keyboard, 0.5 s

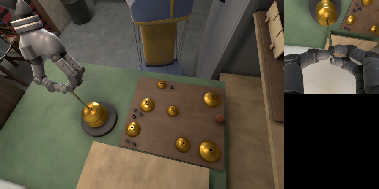R -273 388 235, 13 88 -45, 99 -15 -1, 3, tips 0 -15 159, 15 14 161, -15 6 158. Base. Camera 1624, -9 88 47, 99 10 0

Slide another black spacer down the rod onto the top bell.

> f91 s1 x3
